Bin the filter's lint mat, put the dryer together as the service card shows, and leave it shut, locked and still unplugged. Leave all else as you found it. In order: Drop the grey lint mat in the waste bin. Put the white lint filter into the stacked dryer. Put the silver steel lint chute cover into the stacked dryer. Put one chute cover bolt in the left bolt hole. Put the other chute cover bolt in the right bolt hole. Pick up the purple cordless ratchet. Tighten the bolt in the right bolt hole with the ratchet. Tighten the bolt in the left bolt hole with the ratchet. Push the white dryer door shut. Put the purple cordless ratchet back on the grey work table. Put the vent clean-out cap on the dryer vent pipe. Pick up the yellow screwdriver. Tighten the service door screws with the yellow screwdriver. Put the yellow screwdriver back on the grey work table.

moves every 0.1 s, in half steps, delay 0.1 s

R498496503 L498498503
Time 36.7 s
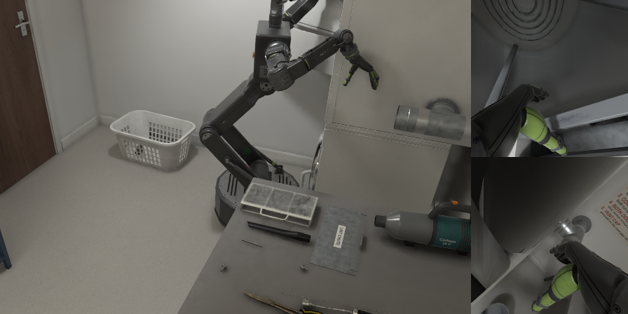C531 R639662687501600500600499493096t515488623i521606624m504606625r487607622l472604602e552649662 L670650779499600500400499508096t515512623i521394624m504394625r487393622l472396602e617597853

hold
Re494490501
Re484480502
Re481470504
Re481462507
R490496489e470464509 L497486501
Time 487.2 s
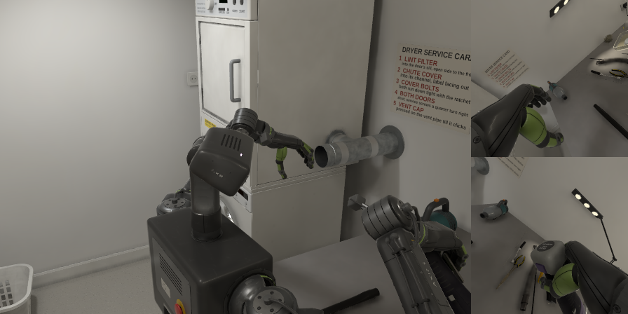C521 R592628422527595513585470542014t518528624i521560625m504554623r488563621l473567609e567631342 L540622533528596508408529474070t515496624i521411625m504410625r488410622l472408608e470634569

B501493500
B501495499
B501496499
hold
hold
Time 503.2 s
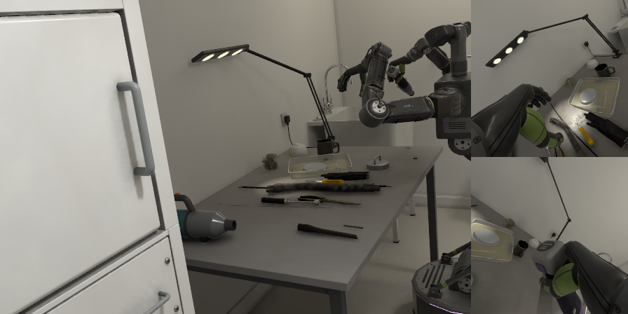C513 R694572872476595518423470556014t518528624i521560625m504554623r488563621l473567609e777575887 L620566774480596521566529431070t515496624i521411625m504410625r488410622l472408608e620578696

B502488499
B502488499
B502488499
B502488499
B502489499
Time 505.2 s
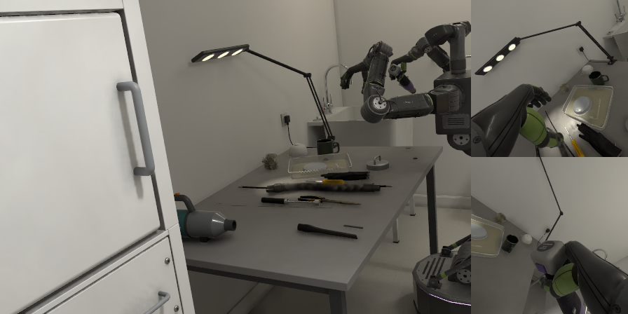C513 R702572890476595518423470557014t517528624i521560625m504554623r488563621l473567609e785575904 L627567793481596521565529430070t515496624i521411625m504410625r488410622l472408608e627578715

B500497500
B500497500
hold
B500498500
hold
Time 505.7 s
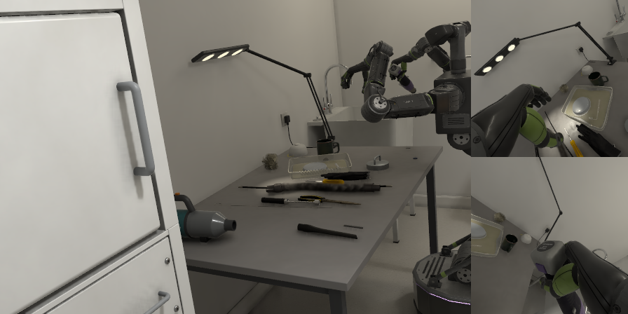C513 R703572891476595518423470557014t518528624i521560625m504554623r488563621l473567609e786575905 L628566794481596521565529430070t515496624i521411625m504410625r488410622l472408608e627578716

hold
hold
hold
R500494487504488495500
R499496478502478494500
R499498474502472494500
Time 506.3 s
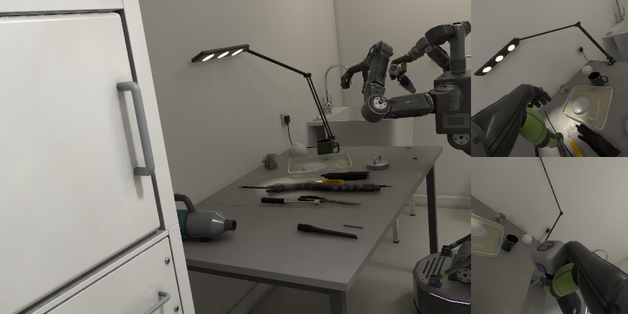C513 R703572890476596517420470552014t517528624i521560625m504554623r488563621l473567609e787575905 L628566794481596521565529430070t515496624i521411625m504410625r488410622l472408608e627578716

R499500474502468494500
R497500473502468494500
R497498473500468494500
R497498471502468494500
R497500473502468494500
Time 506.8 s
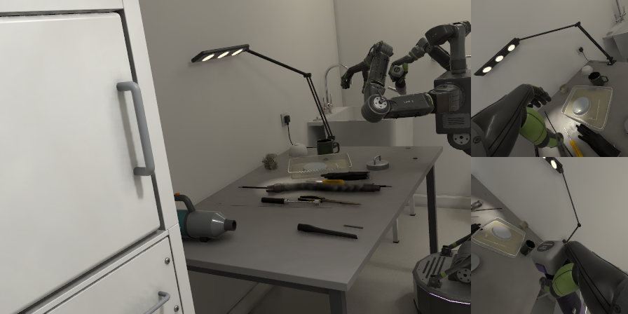C513 R702574883475597507407474528014t517528624i521560625m504554623r488563621l473567609e791577904 L628566795481596521565529430070t515496624i521411625m504410625r488410622l472408608e627578716

R499500474502468494500
R499498472502468494500
R497498471501470496500
R495500473501470496500
R497500473504468495500
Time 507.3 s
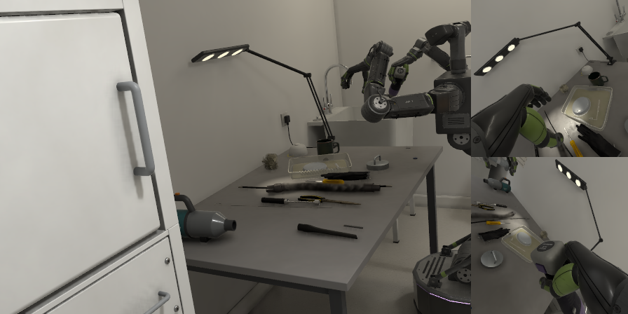C513 R701576876477597497403477500014t517528624i521560625m504554623r488563621l473567609e791578904 L628566795481596521565529430070t515496624i521411625m504410625r488410622l472408608e627578716

R497502473504468495500
R497502471503468497500
R497504471505468498500
R497504473505468498500
R497504473506468496500e489498507
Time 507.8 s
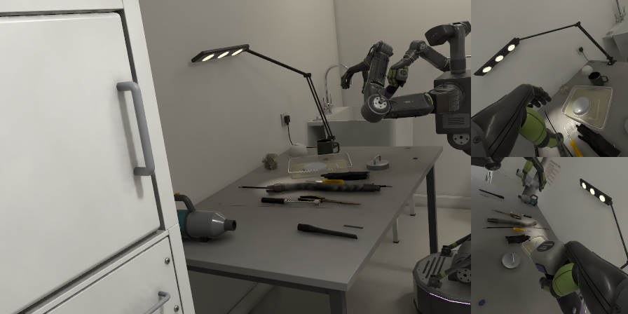C513 R700579869482598490406480471014t517528624i521560625m504554623r488563621l473567609e786579906 L628566794481596521565529430070t515496624i521411625m504410625r488410622l472408608e627578716

R497506471507468498500e485496505 Le498498499
R497504471507470498500
R495506473505470498500
R495508473505468498500
R495504473506468500500
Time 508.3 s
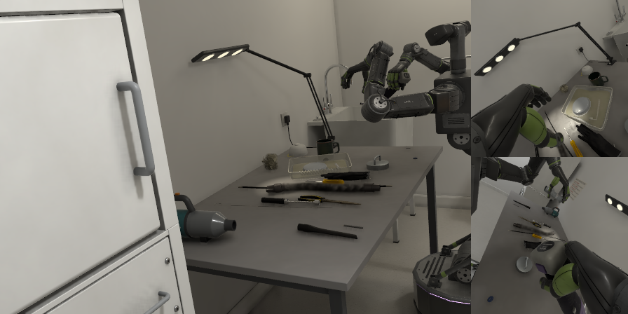C513 R698582862489598486418483445015t517528624i521560625m504554623r488563621l473567609e779579907 L628567794481596521565529430070t515496624i521411625m504410625r488410622l472408608e627578716

R497504471506468502500
R497506471506468502500
R497506471506470500500
R495506473506470500500
R495508473506468502500
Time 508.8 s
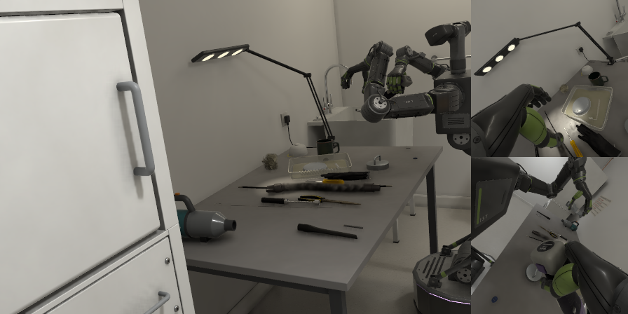C513 R697586855495599485438485423014t517528624i521560625m504554623r488563621l473567609e769580909 L628566794481596521565529430070t515496624i521411625m504410625r488410622l472408608e627578716

R497508473506468502500
R497508471508468503500
R497508471507468505500
R497510471505468504500
R497510473505470504500
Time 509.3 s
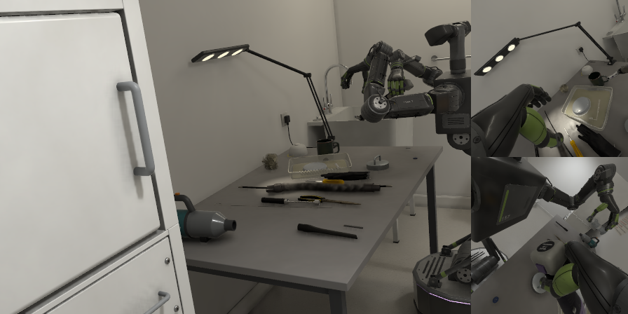C513 R696590849500599487464488407014t517528624i521560625m504554623r488563621l473567609e756582909 L627567794481596521565529430070t515496624i521411625m504410625r488410622l472408608e627578716

R497510473507470505500
R497510471507470505500
R497510471505468504500e453500494
R497510471505468504500e451500489
R497510471504468506500e453506490
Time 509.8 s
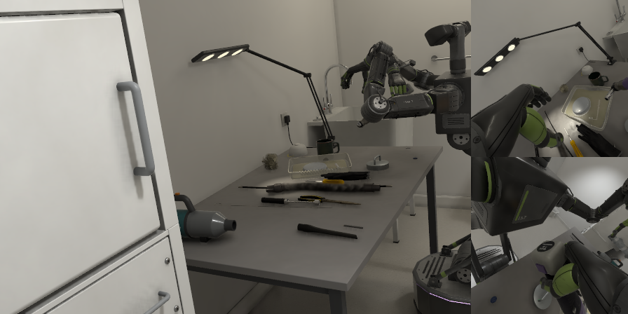C513 R695595842504599490493491401014t517528624i521560625m504555623r488563621l473567609e743584907 L627567794481596521565529430070t515496624i521411625m504410625r488410622l472408608e627578716

R497512473504470506500e452504485
R497510473504470506500e454506486
R497510473504468506500e453502483
R499514472504468506500e455506482
R499512472502468507500e458506481
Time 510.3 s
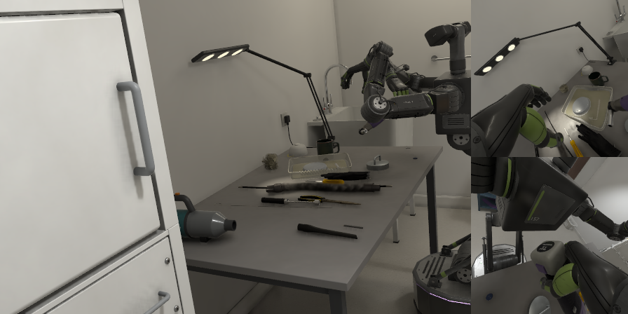C513 R693600835506600495523494403014t516528624i521560625m504555623r488563621l473568609e730586903 L627567794481596521565529430070t515496624i521411625m504410625r488410622l472408608e627578716

R499512474502468507500e457504478
R499514474502470507500e461506480
R499512472501470509500e461508478
R499512474501468509500e460510475
R499514474501468509500e461508473
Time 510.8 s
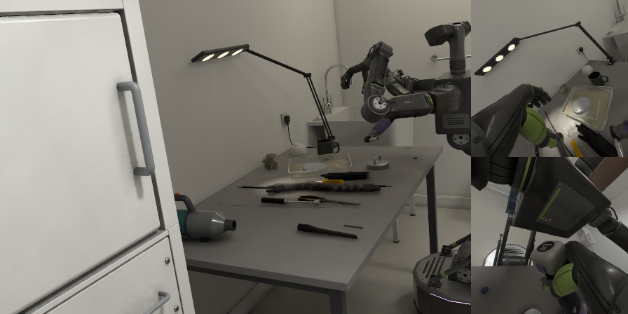C513 R692606828505600499550497414014t516528624i521560625m504555623r488563621l473568609e718589896 L627566794481596521565529430070t515496624i521411625m504410625r488410622l472408608e627578716

R499516474499470508500e463506472
R499514474499470508500e464506470
R499514474499468508500e466508471
R499516474499468508500e468502472
R500516475499468508500e470492472
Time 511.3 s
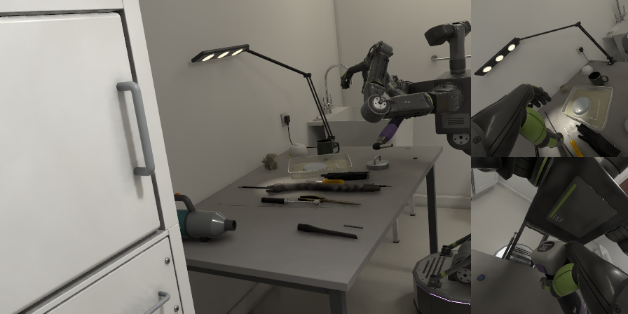C513 R691612821502600502574500432014t516528624i521560625m504555623r488563621l473568609e708591888 L627567794481596522565529430070t515496624i521411625m504410625r488410622l472408608e627578716

R500514475499470508500e475482476
R500512477500472506500e478472479
R500510481498474506500e483470483
R502504488496484505500e491482490
Re500490500
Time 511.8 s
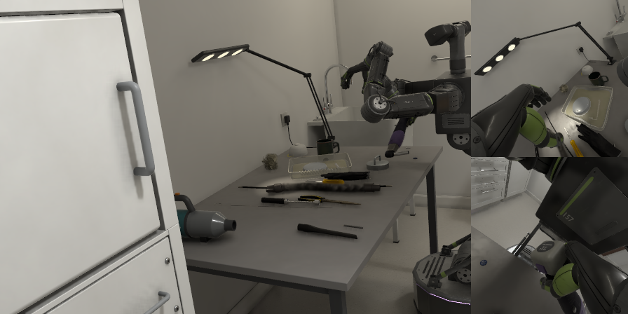C513 R690617814499600504589503454014t516528624i521560625m504555623r488564621l473568609e702585882 L627567794481596522565529430070t515496624i521411625m504410625r488410622l472408608e627578716

hold
hold
Ri500497499m501497498r501498499l501495499
hold
R502494501495500502500
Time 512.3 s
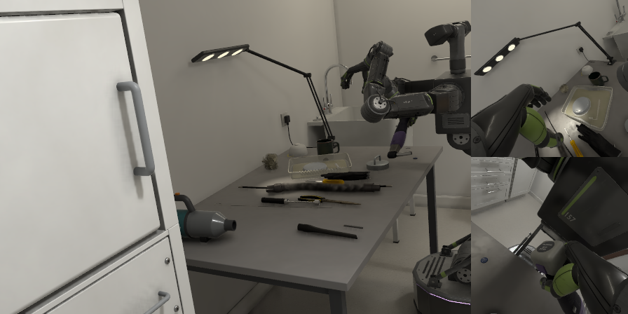C513 R690617814498600504589503455014t516528624i521560625m504555623r488564621l473568609e702585882 L627567794481596522565529430070t515496624i521411625m504410625r488410622l472408608e627578716

hold
R504492501
R504492499494500504500
hold
hold
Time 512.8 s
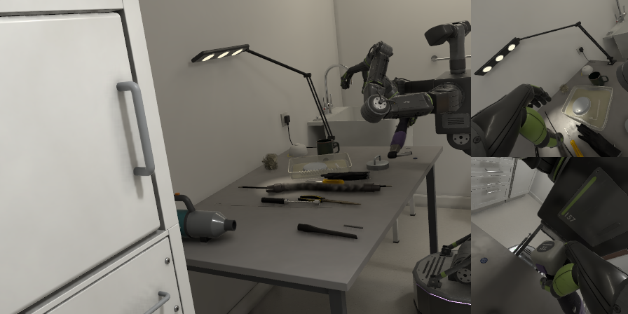C513 R690617814498600503589503455014t516528624i521560625m505554623r489564621l473568609e702585882 L627567794481596522565529430070t515496624i521411625m504410625r488410622l472408608e627578716

R502492501495500502500
hold
hold
hold
hold
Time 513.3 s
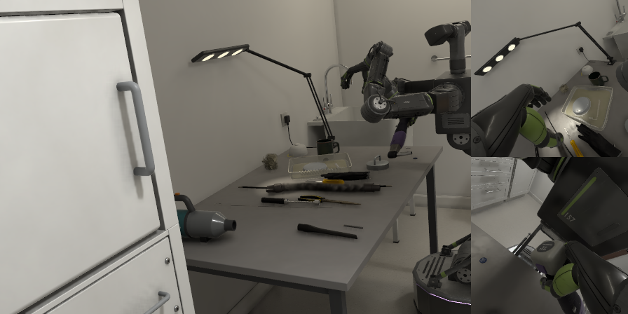C513 R690617814499600503589502454014t516528624i521560625m505554623r489564621l473568609e702585882 L627567794481596522565529430070t515496624i521411625m504410625r488410622l472408608e627578716

hold
hold
hold
hold
hold
